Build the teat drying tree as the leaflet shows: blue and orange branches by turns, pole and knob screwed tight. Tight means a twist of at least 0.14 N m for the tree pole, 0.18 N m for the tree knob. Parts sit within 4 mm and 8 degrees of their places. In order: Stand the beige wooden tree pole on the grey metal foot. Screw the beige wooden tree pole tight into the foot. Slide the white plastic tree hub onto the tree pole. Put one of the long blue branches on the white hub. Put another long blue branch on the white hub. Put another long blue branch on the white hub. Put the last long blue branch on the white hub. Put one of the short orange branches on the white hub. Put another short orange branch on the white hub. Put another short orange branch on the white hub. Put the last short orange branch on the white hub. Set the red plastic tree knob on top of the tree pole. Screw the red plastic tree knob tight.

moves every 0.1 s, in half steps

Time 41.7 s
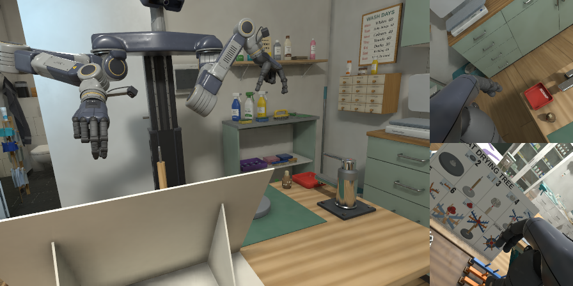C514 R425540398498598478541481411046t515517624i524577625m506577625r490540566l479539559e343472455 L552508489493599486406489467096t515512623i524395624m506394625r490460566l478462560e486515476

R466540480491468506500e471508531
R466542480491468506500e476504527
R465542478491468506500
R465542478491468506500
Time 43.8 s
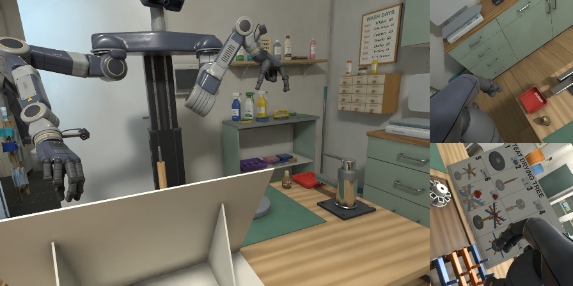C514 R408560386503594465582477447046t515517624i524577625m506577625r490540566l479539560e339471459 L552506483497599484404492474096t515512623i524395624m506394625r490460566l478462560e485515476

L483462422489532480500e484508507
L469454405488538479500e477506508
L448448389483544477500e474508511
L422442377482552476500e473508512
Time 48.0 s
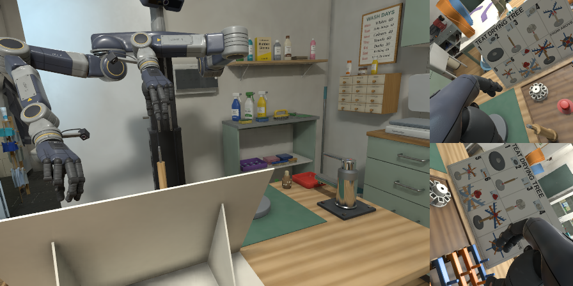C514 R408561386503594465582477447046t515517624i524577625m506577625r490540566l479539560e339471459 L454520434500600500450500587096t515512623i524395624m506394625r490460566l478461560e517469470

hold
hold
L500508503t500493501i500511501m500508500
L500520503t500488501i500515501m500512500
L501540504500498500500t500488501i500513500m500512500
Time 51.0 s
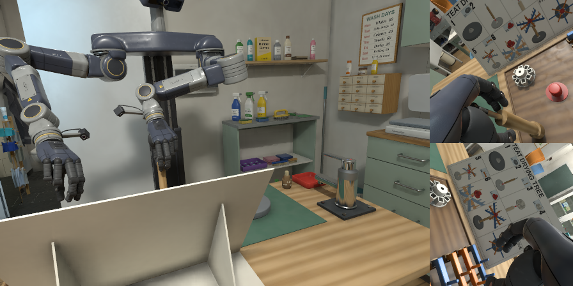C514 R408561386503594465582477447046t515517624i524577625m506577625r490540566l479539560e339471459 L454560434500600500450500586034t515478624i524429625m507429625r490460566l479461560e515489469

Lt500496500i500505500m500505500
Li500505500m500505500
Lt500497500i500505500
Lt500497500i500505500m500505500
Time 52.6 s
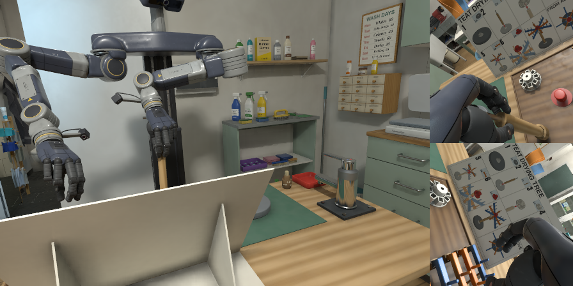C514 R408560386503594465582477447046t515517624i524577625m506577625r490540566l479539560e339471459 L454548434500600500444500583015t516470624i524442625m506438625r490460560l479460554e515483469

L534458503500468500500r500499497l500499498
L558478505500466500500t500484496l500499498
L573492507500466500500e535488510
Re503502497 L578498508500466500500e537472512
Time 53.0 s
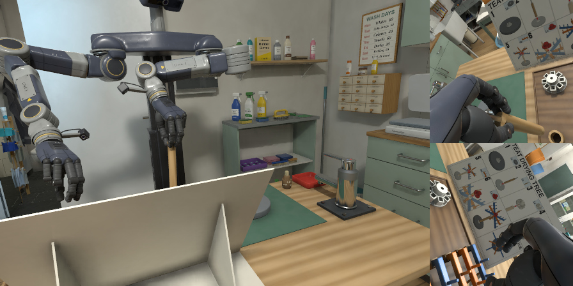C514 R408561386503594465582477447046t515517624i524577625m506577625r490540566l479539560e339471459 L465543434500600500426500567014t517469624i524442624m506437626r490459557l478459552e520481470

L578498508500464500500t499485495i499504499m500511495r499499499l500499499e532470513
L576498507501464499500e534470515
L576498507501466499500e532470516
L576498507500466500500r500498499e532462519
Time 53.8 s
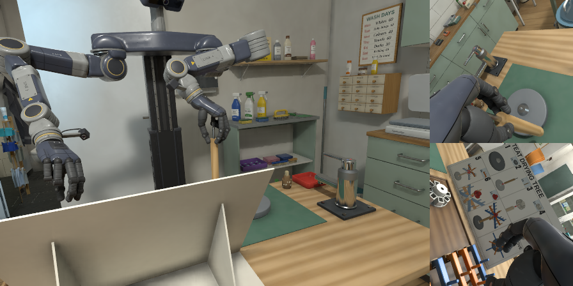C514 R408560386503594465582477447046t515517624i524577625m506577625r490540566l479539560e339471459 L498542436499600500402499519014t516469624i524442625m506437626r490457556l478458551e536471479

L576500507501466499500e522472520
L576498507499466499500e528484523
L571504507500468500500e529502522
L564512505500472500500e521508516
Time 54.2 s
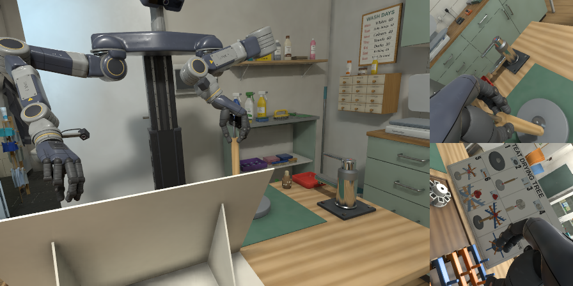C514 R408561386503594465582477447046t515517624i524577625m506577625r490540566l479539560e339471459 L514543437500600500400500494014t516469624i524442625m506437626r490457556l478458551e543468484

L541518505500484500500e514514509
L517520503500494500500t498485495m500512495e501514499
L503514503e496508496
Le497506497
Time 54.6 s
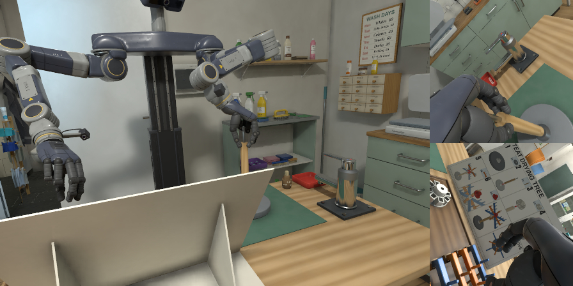C514 R408561386503594465582478447046t515517624i524577625m506577625r490540566l479539560e339471459 L520547437500600500401500486014t516469624i524443625m506437626r490457556l478458551e544470485

hold
hold
L503498500501500499500
L506500497504500499500i499502499
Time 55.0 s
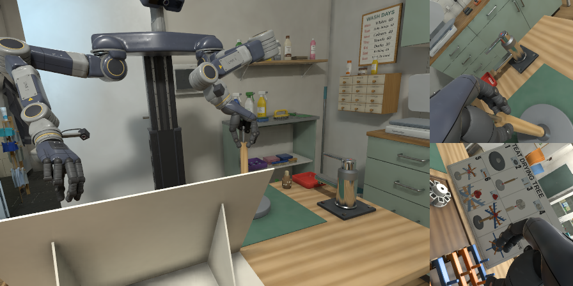C514 R408560386503594465582477447046t515517624i524577625m506577625r490540566l479539560e339471459 L520547437500600500401500486014t515469624i524443625m507437626r490457556l478458551e544470485

L504502499
L501504501
L500504503
L501504504
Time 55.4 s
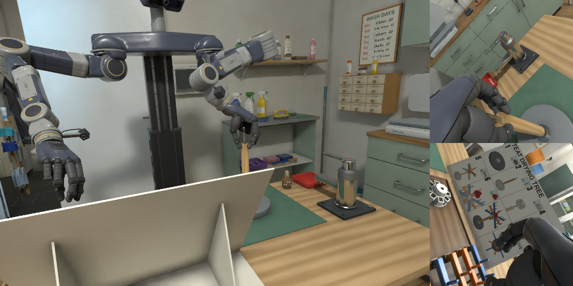C514 R408561386503594465582477447046t515517624i524577625m506577625r490540566l479539560e339471459 L520548436500600502401501486015t515469624i523442624m507437626r490457556l478458551e543471484

L501508504
L501510504
L500514503
L500516503
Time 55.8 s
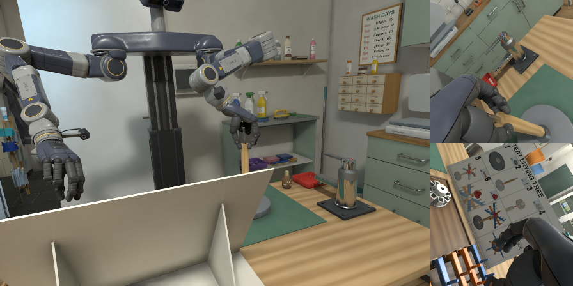C514 R408560386503594465582477447046t515517624i524577625m506577625r490540566l479539559e339471459 L520548436501600501401501486014t515469624i523443624m507437625r490457556l478458551e543472484

L501516504
hold
hold
hold
L500506503
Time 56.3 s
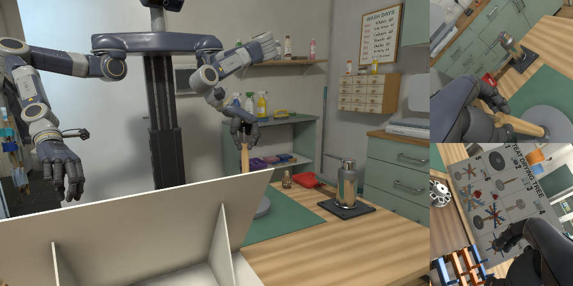C514 R408561386503594465582477447046t515517624i524577625m506577625r490540566l479539560e339471459 L521549436501600501401501486014t515470624i523443624m507438625r490457556l478458551e543472484

L499498504
L501492504
L501486504
Lt500484495i500502500m499513494
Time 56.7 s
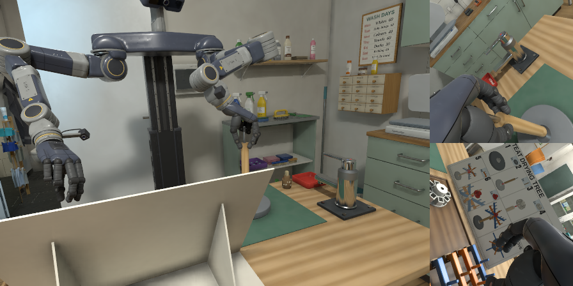C514 R408561386503594465582478447046t515517624i524577625m506577625r490540566l479539560e339471459 L521547436500600502401501486015t515470624i523443624m507437625r490457556l478458551e544471484

hold
L500496503
hold
hold
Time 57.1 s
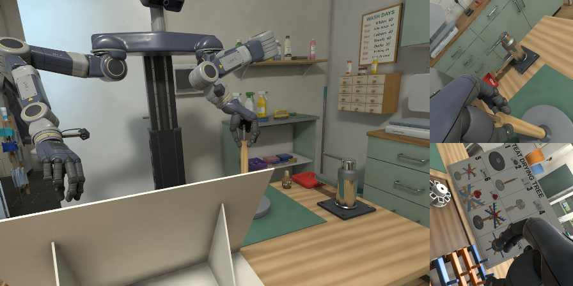C514 R408560386503594465582477447046t515517624i524577625m506577625r490540566l479539560e339471459 L520547436500600502401501486015t515470624i524443625m506437625r490457556l478458551e544471484

hold
L500504500504500499500
L499508496507500496500
L499508496507500496500
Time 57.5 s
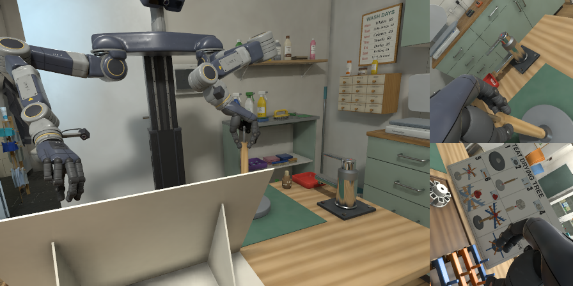C514 R408560386503594465582477447046t515517624i524577625m506577625r490540566l479539560e339471459 L520548436502600505401502486015t515470624i524443625m506437625r490457556l478458551e542472483

L500504500
L503504503
L501506504
L501506504
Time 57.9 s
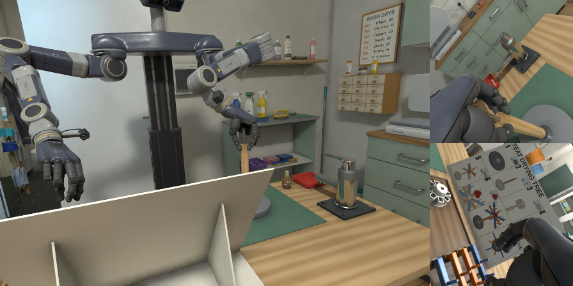C514 R408561386503594465582477447046t515517624i524577625m506577625r490540566l479539560e339471459 L520549435503600506401504486015t515470624i524443625m506437625r490457556l478458551e541473482

L501506504
L501508501e499502499
L501508501e499502499
Le499502499
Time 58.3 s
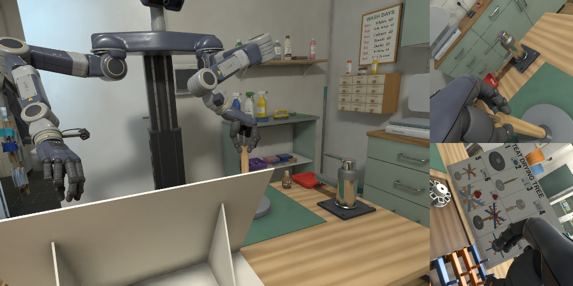C514 R408560386503594465582477447046t515517624i524577625m506577625r490540566l479539560e339471459 L520551435503600506401504486015t515470624i524443625m506437625r490457556l478458551e541473482

hold
hold
hold
L500502508493514504500
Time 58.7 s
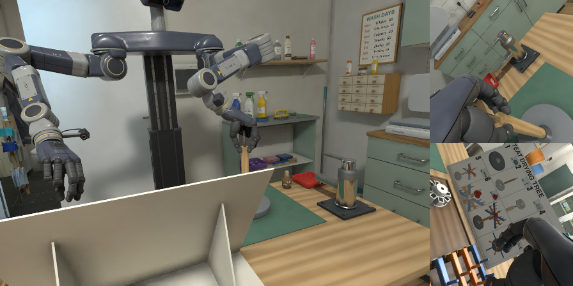C514 R408561386503594465582477447046t515517624i524577625m506577625r490540566l479539560e339471459 L520551435503600506401503487014t515470624i524443625m506437625r490457556l478458551e541473482

L501502513487532507500t501485496i500501500
L501502513490562507500e538472539
L501504510497588503500e545462549
L501504507500602500500e547466557
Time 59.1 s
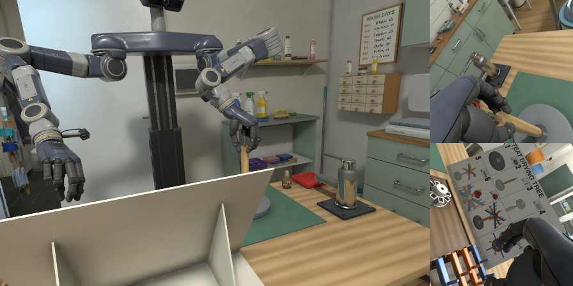C514 R408560386503594465582477447046t515517624i524577625m506577625r490540566l479539560e339471459 L520551436500600500408500538014t519469624i524442625m506439624r490457556l478458551e549468490

L501504507500606500500t496486495m500511495e550468569
L501504507500606500500
L504504507500604500500e546474581
L504502507501594501500e541490580
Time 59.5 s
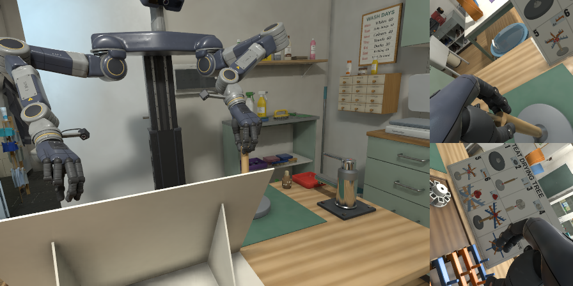C514 R408560386503594465582477447046t515517624i524577625m506577625r490540566l479539560e339471459 L520551436500600500461500592015t518470624i524442625m507439624r490457556l478458551e559461505

L504502507501586501500t495485496m499510496e540516575
L506502506499576501500e528518557
L506502506499562501500e517510537
L507502504499552501500e511510526
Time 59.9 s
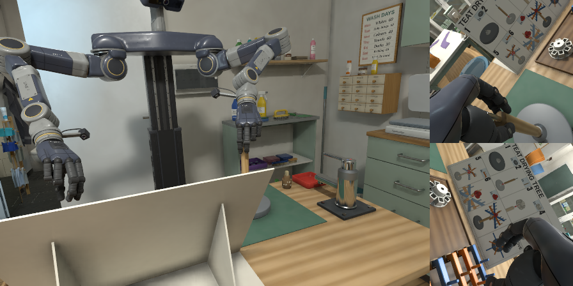C514 R408560386503594465582477447046t515517624i524577625m506577625r490540566l479539560e339471459 L519551437500600501512499599014t518469624i524442625m506438624r490457556l478458551e565463517

L506504503499548501500t494486496e507510516
L506502503499546499500
L507502502499548499500e511536514
L508502500500550500500
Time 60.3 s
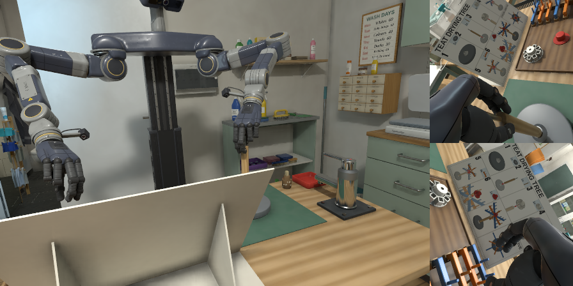C514 R408560386503594465582477447046t515517624i524577625m506577625r490540566l479539559e339471459 L519551437501600500546499589015t517470624i524442625m506438624r490457556l478458551e567466521

L508502500499550501500
L507502499499550501500e506570503
L507502499499562501500
L506502497499582499500t494486495e488564464
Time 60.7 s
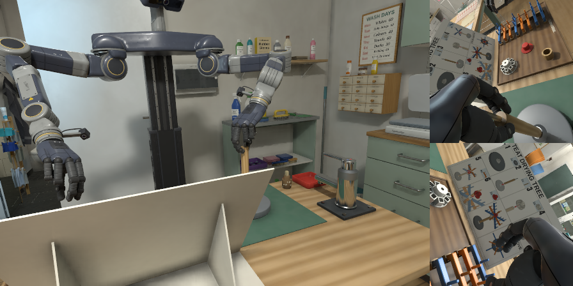C514 R408560386503594465582477447046t515517624i524577625m506577625r490540566l479539560e339471459 L520551437500600500579500561015t517469624i524442625m506438624r490457556l478458551e569482522

L506500497499594499500
L506500497499600501500e467526420
L504502496499604501500
L503500494499606501500e443502396
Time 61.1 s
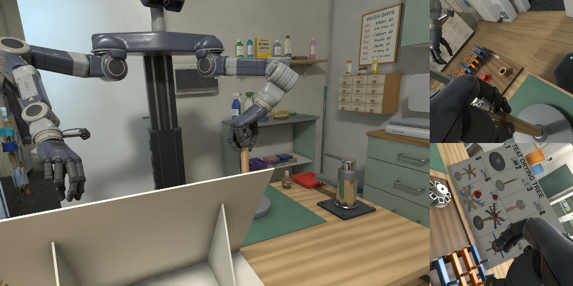C514 R408560386503594465582477447046t515517624i524577625m506577625r490540566l479539559e340471459 L520551438500600500599500490015t517469624i524441626m506438624r490457556l478458551e562489507

L503500494500606500500t492487496
L500500494499606499500e428488403
L499500496499594499500
L497500494500576500500
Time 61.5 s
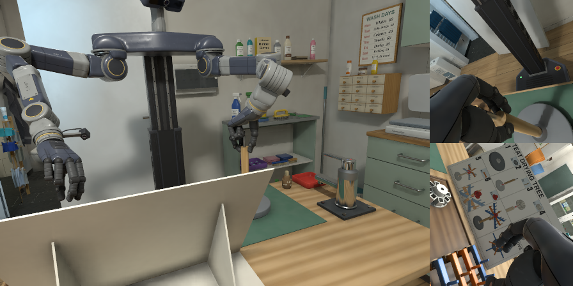C514 R408560386503594465582478447046t515517624i524577625m506577625r490540566l479539560e340471459 L521551437500600500567500426015t516469624i524441626m506437625r490457556l478458551e549487489

L496500496500552500500
L494500497499524501500
L494500497499508501500
hold
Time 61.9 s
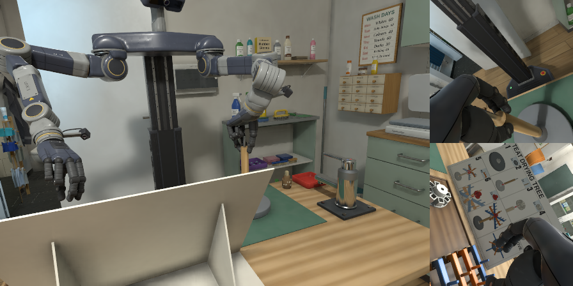C514 R408560386503594465582478447046t515517624i524577625m506577625r490540566l479539560e339471459 L521551437500600500554500416015t516469624i524441626m506437625r490457556l478458551e545486485

hold
L499498501500500500500
hold
hold
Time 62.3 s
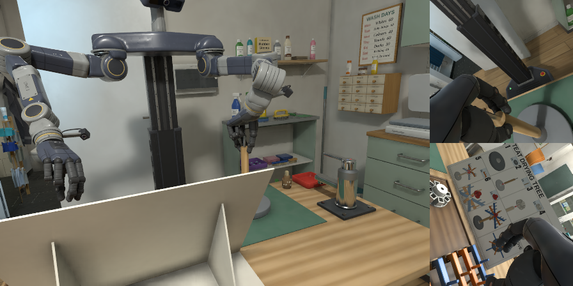C514 R408560386503594465582478447046t515517624i524577625m506577625r490540566l479539560e339471459 L521551438500600501554501416015t514469624i524442625m506437625r490457556l478458551e545486485

hold
L500498503500500500500
hold
Lt498487496
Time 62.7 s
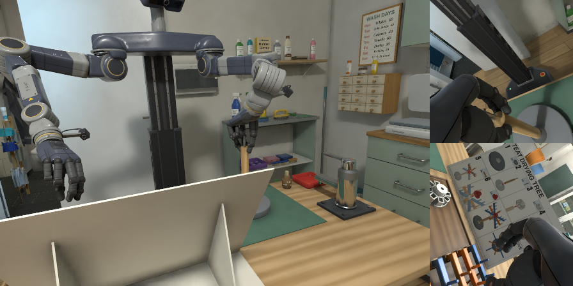C514 R408560386503594465582477447046t515517624i524577625m506577625r490540566l479539560e339471459 L521551438500600501554501416015t513469624i524442625m506436625r490457556l478458551e545486485

hold
L500498503
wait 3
Lt500486495
Le497510500
L500498503497500500500e501518504
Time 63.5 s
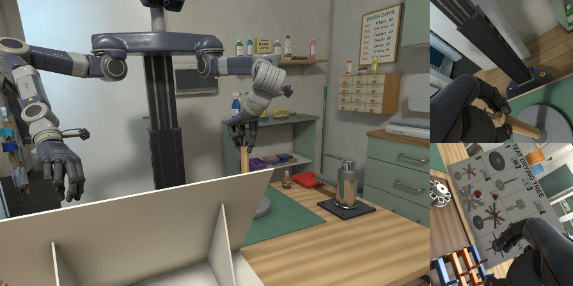C514 R408561386503594465582477447046t515517624i524577625m506577625r490540566l479539560e339471459 L521551438500600501554501416015t513469624i524442625m506437625r490457556l478458551e545487485

Le500522503
L499500501499498499500t500493498i500501499m500507498
L494502497500494500500t500500501i500499500m500501500
L493502496500484500500t500501500i500498500m500499500
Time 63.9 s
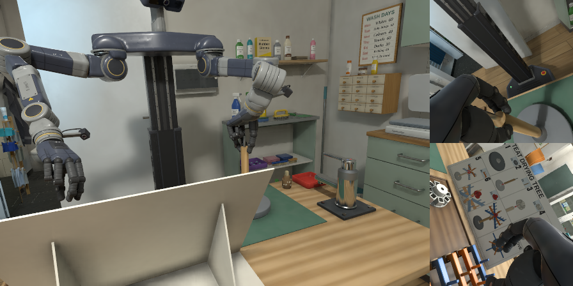C514 R408560386503594465582477447046t515517624i524577625m506577625r490540566l479539560e339471459 L521551437500600501557500418017t514470624i524441625m506436626r490457556l478458551e545490486

L494502497499468501500t499503500i500497501m500497500e513502513
L496500499499444501500t499504500i500497500m500496500
L499500501499418499500t500505500i500492500m500495500r500501502l500501501
L500500503500404500500t501503500i499492499m500498500r500502506l501503503e557522576
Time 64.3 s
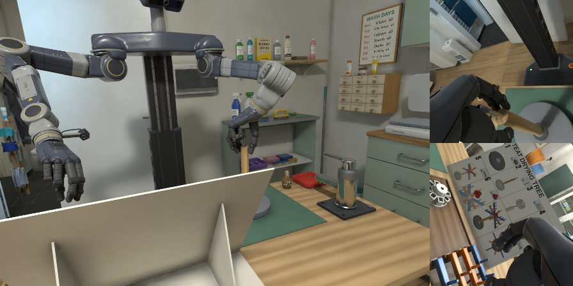C514 R408561386503594465582477447046t515517624i524577625m506577625r490540566l479539560e339471459 L520552437501600500589499454028t514475624i525434626m506431625r490458557l478459551e552493493

L501498504500400500500r500501504l500501504
L501498504500398500500t501500500i499498500r500503504l500501503
L501498504499398501500i500501500r500501505l500499504
L500498503499398501500l501501504e536514591
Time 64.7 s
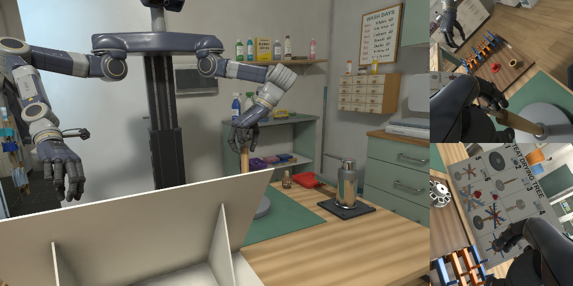C514 R408560386503594465582477447046t515517624i524577625m506577625r490540566l479539560e339471459 L520551437500600500596499528030t515475624i524430625m506431625r490460563l478460556e563498513

L500500503500398500500l501501504
L499500504500406500500r500500502e523480564
L499498504499420501500
L500500503499428501500e512460524
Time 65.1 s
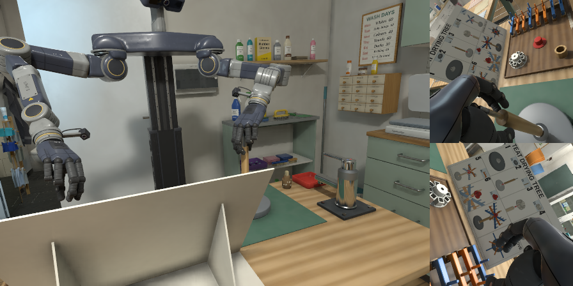C514 R408560386503594465582477447046t515517624i524577625m506577625r490540566l479539559e339471459 L520551437500600500558500582029t515475624i524431625m506431625r490460566l479461559e568494527

L500502503500432500500e510448507
L499500504500434500500
L497500503500434500500
L499500501500428500500
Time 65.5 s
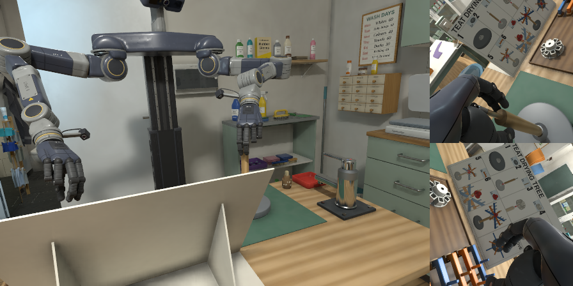C514 R408561386503594465582478447046t515517624i524577625m506577625r490540566l479539560e339471459 L520552437500600500512500599029t515475624i524431625m506431625r490460566l479461559e569487527

L501498501500420500500
L503498500500412500500
L503498500500404500500e468536425
L500498500501398499500
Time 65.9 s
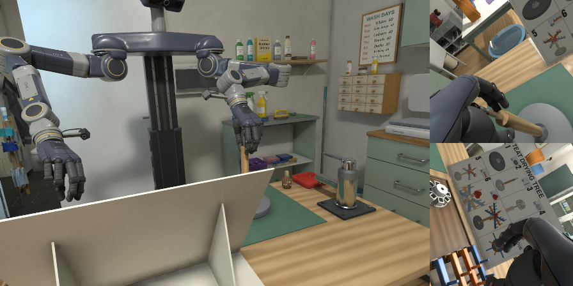C514 R408560386503594465582478447046t515517624i524577625m506577625r490540566l479539560e339471459 L520551437499600500447500585029t515475624i524431625m506431625r490460566l479461559e565495517

L500500500501396499500e446528402
L500500503501398499500
L500500506503398497500e437512413
L498502507504402499500e444474417
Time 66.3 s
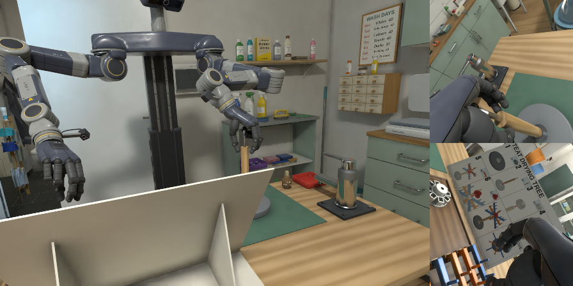C514 R408561386503594465582478447046t515517624i524577625m506577625r490540566l479539560e339471459 L520551437500600499403500524029t515475624i524431625m506431625r490460566l479461559e554500498

L499500504503416500500e457450433
L501498504501436499500e468452453
L501498504501466499500
hold
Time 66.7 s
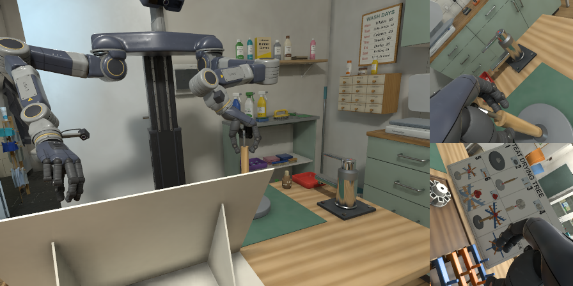C514 R408561386503594465582477447046t515517624i524577625m506577625r490540566l479539560e339471459 L520551437501600500401500486029t515475624i524431625m506431625r490460566l479461559e547492488

hold
hold
Lt500495500i500505500m500505500
hold
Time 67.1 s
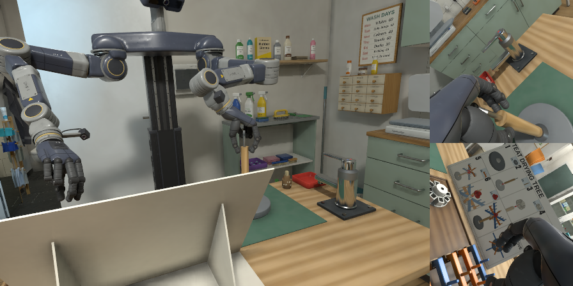C514 R408560386503594465582477447046t515517624i524577625m506577625r490540566l479539560e339471459 L520551437500600500401500486025t515473624i524433625m506434625r490460566l479461559e547492487

Lt500495500i500505500m500505500
Lt500498500i500505500m500505500
Lt500501500i500505500m500505500
Li500505500m500500499
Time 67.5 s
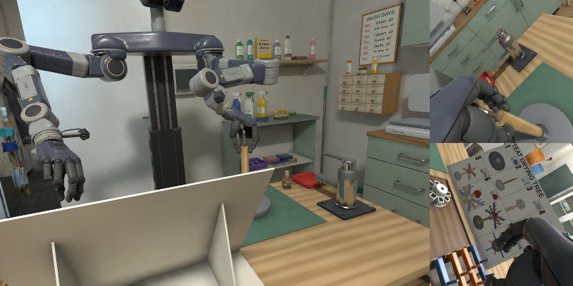C514 R408561386503594465582477447046t515517624i524577625m506577625r490540566l479539560e339471459 L520551437500600500401500486019t515473625i524439626m506438626r490460566l479461559e547492487

Lt501497500i500501500m500502499
Lt501490498i499502499m500504498r500500499l500499499
Lt501486496i499504498m500506498r500500497l501500497
hold
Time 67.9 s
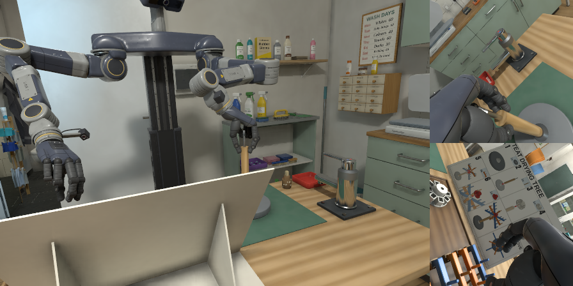C514 R408561386503594465582477447046t515517624i524577625m506577625r490540566l479539560e339471459 L520551437500600500401500486017t515470624i524439625m507438625r490460564l479461558e547492487

L503500503500502500500t501488497i499506498m499507498r500500497l501500497e503490500
L503500503499514501500r500500497l501500497e508476503
L501500504499532501500
L501500504500564500500r500500497l500500498
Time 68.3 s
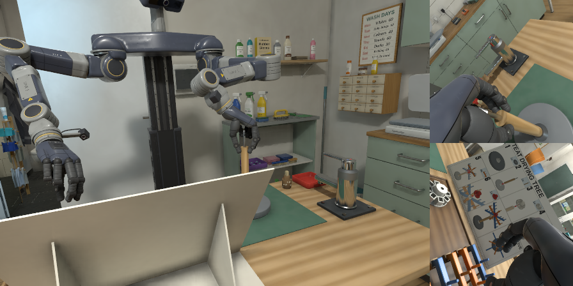C514 R408561386503594465582477447046t515517624i524577625m506577625r490540566l479539560e339471459 L520552437500600500400500505017t516471624i524439625m506439625r490460561l480461554e549488489

L503500503500592500500e549466550
L501500504500602500500t499487497r500499497l500499498
L501500504500604500500t499485496e557462576
L501500504499604501500t499484495i499507498m500507497
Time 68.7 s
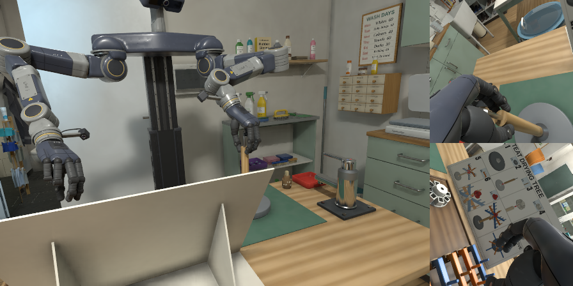C514 R408560386503594465582477447046t515517624i524577625m506577625r490540566l479539560e339470459 L520551437500600500432500573016t516470625i524439625m506439625r490460558l479460552e560481502

L501500504500602503500t499483495r500499499l500499499e544470588
L501500504499600501500m500508497e533462580
L501502504499596501500i498508497r499499499
L503500503499578501500
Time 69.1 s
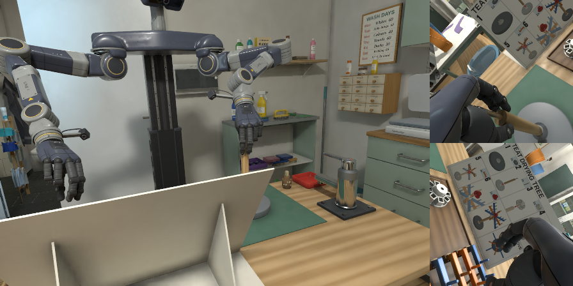C514 R408560386503594465582477447046t515517624i524577625m506577625r490540566l479539560e339471459 L520552437500600500497500600016t516469624i524439625m506438626r490459557l479459551e567472518

L503500503499558501500t499485495r499499499l500499499
L503500503500548503500
L503500503501546501500
L503500503500548500500
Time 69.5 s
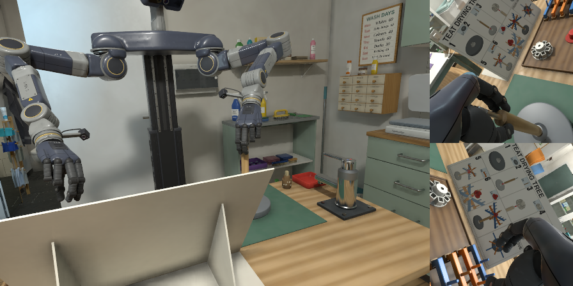C514 R408561386503594465582477447046t515517624i524577625m506577625r490540566l479539560e339471459 L520552437501600500535499594016t516470624i524439625m506438626r490458556l478458551e567466521

L503500503499550501500e508546511
L501500501499550501500
L501498501500550503500
L503498500501558501500t498485495i499508498r500499499
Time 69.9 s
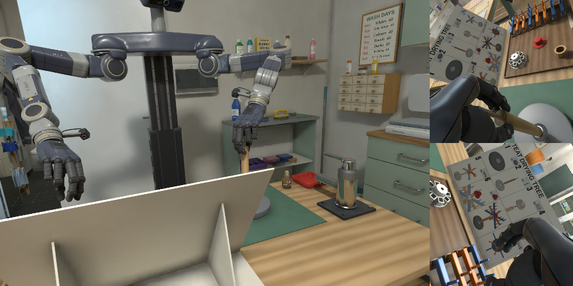C514 R408560386503594465582477447046t515517624i524577625m506577625r490540566l479539560e339471459 L520552437500600500567500574016t516470624i524439625m506438626r490458556l478458551e569478524

L501498501500576500500e490560470
L501498501500590500500
L503498500500600500500e468532422
L503498500500604500500
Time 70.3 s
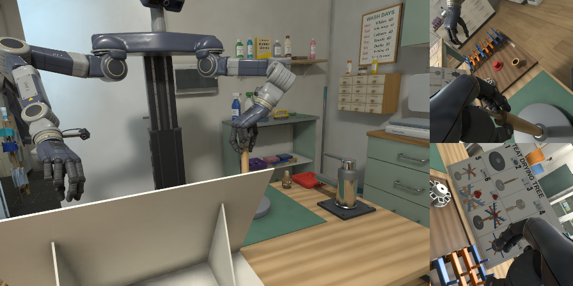C514 R408560386503594465582478447046t515517624i524577625m506577625r490540566l479539559e339471459 L520552437500600500599500514016t515470624i524439626m506438626r490457556l478458551e565489513

L501498501500604500500e447504400
L500498500500604500500
L501498499500604500500e430482403
L500498500499600499500
